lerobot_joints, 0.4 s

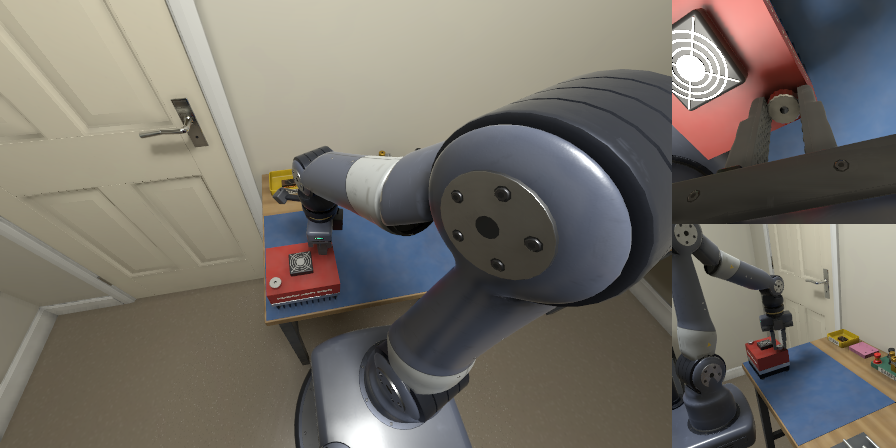R joints -22 10 110 0 60 123, 347 115 106, 0 0 -100, 98 -20 0, 25. Torso joints 408. Base. Camera 14 141 624, 60 -10 -80, -17 -99 0
{"j1.pos": -21.8, "j2.pos": 10.0, "j3.pos": 110.2, "j4.pos": -0.2, "j5.pos": 59.9, "j6.pos": 123.4, "grip.pos": 23, "t1.pos": 408.2, "forward.pos": 0.0, "left.pos": 0.0, "turn_left.pos": 0.0}

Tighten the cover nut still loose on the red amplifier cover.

{"j1.pos": -21.7, "j2.pos": 10.0, "j3.pos": 110.1, "j4.pos": -0.2, "j5.pos": 60.0, "j6.pos": 166.7, "grip.pos": 36, "t1.pos": 408.2, "forward.pos": 0.1, "left.pos": 0.0, "turn_left.pos": 0.0}
